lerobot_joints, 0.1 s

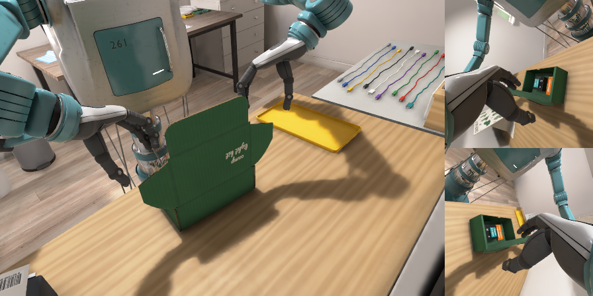R joints 81 31 -64 53 117 -92 -110, 563 -176 228, 22 30 -93, -60 79 12, 72, tips 15 3 125, 21 90 125, 4 90 125. L joints 90 30 -85 59 132 -78 -108, 559 123 227, 23 -30 -93, 58 81 -11, 72, tips 15 -3 124, 21 -90 125, 4 -90 125. Torso joints 349. Base. Camera 989 -257 537, -69 41 -60, 56 82 -8
{"right_j1.pos": 81.5, "right_j2.pos": 30.7, "right_j3.pos": -63.5, "right_j4.pos": 53.4, "right_j5.pos": 116.6, "right_j6.pos": -91.9, "right_j7.pos": -110.2, "right_grip.pos": 75, "right_thumb_x.pos": 15.1, "right_thumb_y.pos": 3.1, "right_thumb_z.pos": 124.6, "right_index_x.pos": 20.9, "right_index_y.pos": 90.2, "right_index_z.pos": 125.2, "right_middle_x.pos": 4.2, "right_middle_y.pos": 90.3, "right_middle_z.pos": 125.1, "left_j1.pos": 90.4, "left_j2.pos": 30.0, "left_j3.pos": -85.2, "left_j4.pos": 59.0, "left_j5.pos": 131.8, "left_j6.pos": -77.8, "left_j7.pos": -108.3, "left_grip.pos": 75, "left_thumb_x.pos": 14.7, "left_thumb_y.pos": -2.7, "left_thumb_z.pos": 124.5, "left_index_x.pos": 20.8, "left_index_y.pos": -90.1, "left_index_z.pos": 125.4, "left_middle_x.pos": 3.7, "left_middle_y.pos": -90.1, "left_middle_z.pos": 125.4, "t1.pos": 348.5, "forward.pos": 0.0, "left.pos": 0.0, "turn_left.pos": 0.0}

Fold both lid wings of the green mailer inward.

{"right_j1.pos": 80.4, "right_j2.pos": 30.7, "right_j3.pos": -63.5, "right_j4.pos": 54.6, "right_j5.pos": 116.1, "right_j6.pos": -89.9, "right_j7.pos": -109.2, "right_grip.pos": 75, "right_thumb_x.pos": 15.1, "right_thumb_y.pos": 3.1, "right_thumb_z.pos": 124.5, "right_index_x.pos": 20.8, "right_index_y.pos": 89.9, "right_index_z.pos": 125.1, "right_middle_x.pos": 4.3, "right_middle_y.pos": 90.0, "right_middle_z.pos": 125.2, "left_j1.pos": 89.5, "left_j2.pos": 29.9, "left_j3.pos": -85.3, "left_j4.pos": 59.8, "left_j5.pos": 131.2, "left_j6.pos": -75.9, "left_j7.pos": -107.4, "left_grip.pos": 75, "left_thumb_x.pos": 14.8, "left_thumb_y.pos": -2.8, "left_thumb_z.pos": 124.5, "left_index_x.pos": 20.7, "left_index_y.pos": -90.3, "left_index_z.pos": 125.4, "left_middle_x.pos": 3.7, "left_middle_y.pos": -90.4, "left_middle_z.pos": 125.4, "t1.pos": 348.5, "forward.pos": 0.1, "left.pos": 0.0, "turn_left.pos": 0.0}
